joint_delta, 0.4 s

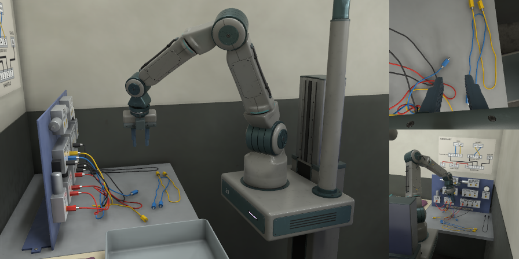R joints -32 24 -64 116 7 47 66, 444 -212 212, -4 -30 -95, -99 15 0, 32. Torso joints 521. Base. Camera 648 1034 555, -30 -92 -23, -95 31 -1

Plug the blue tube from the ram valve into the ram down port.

R582645488415631618728500 B500500500
